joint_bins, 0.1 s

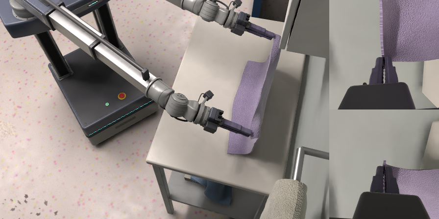R joints -16 223 238 53 -30 33, 1047 222 1014, 71 63 -31, -23 -20 -95, 3. L joints 21 93 101 -48 -27 -39, 776 529 1014, 71 63 -31, -23 -20 -95, 3. Torso joints 598. Camera 1419 -190 2105, -47 19 -86, 51 86 -9

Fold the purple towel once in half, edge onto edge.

128 128 128 128 128 128 0 128 128 128 128 128 128 0 121
